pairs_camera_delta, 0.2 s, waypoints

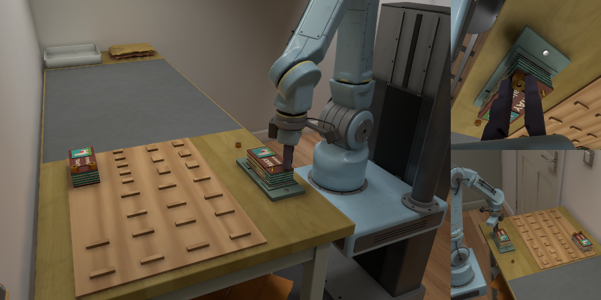R 135 27 832, 0 89 45, -32 43 -85, 15. Camera 1247, -1 -89 -45

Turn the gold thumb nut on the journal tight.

position x=+0 y=+0 z=+1 rotation rx=+0.0 ry=+0.4 rz=+0.2 grip=+10
